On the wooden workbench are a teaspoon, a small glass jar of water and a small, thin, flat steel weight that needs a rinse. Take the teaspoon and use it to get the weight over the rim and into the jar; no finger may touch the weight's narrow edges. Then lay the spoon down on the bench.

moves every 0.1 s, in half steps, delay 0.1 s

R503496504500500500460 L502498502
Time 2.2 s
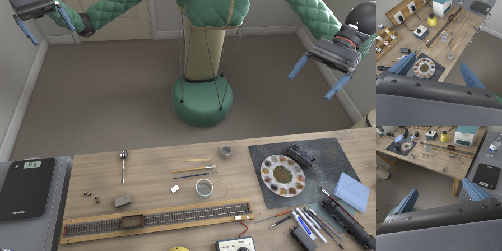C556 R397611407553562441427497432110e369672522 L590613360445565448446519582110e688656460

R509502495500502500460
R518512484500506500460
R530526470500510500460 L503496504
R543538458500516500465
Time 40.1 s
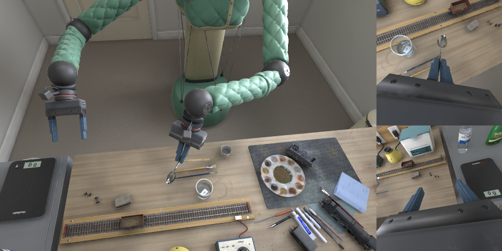C556 R407661339510557419401500487080e370665501 L497674328474581447411502546006e605666434

L415552515476494513500e477488493
L417550515476494513500e469482492
L429552513479494511500e466476490
L447550511485496510500e466476490
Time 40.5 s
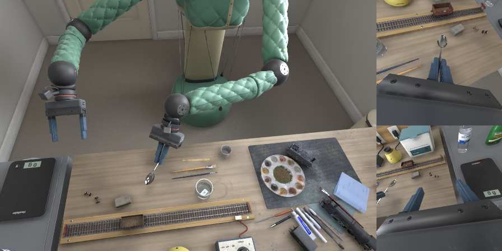C556 R407661339510557419401500487080e370666501 L477686331470567432409501541006e602664433

L471544506491498505500e474476489
L492532503e485476490
L502514502e487484494
Le486494498
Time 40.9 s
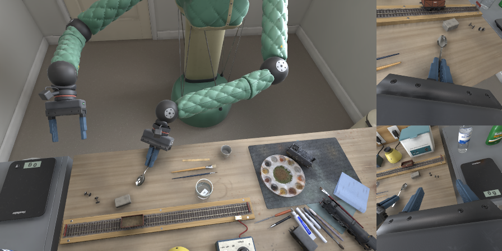C556 R407661339510557419401500487080e370666501 L469696332469560426408500539006e600658430

R503496504
L500496502
hold
hold
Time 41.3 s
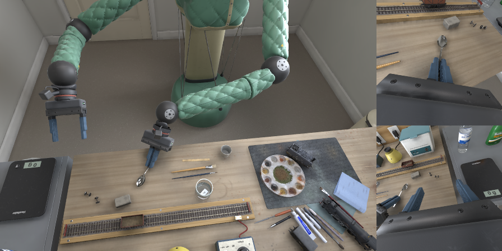C556 R407661339510557419401500487080e370666501 L470697332469560427408500539006e600657430

L502496502500500500534
hold
hold
hold
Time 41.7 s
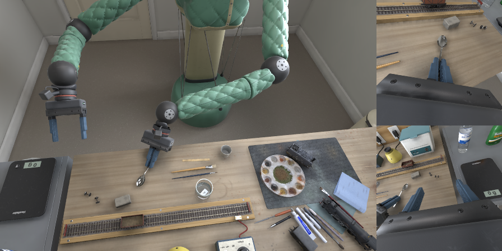C556 R408661339510557419401500487080e370666501 L470697332469560427408500539014e600658430

hold
hold
hold
hold
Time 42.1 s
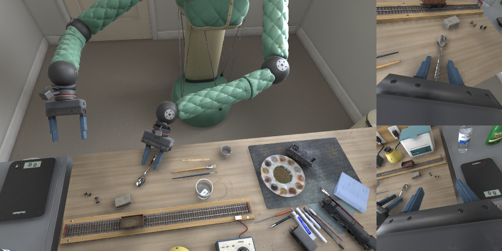C556 R408661339510557419401500487080e370666501 L470697332469560427408500539040e600658430

hold
hold
L503486504
L505468509
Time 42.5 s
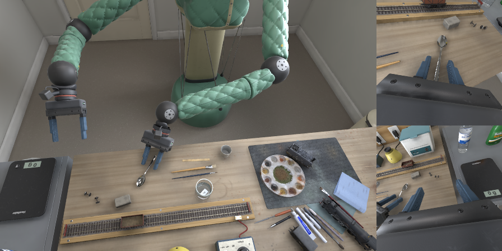C556 R408661339510557419401500487080e370666501 L470697332469560427408500539040e600657430

L508448517
L514428528
L517416540
L521410550e527468488
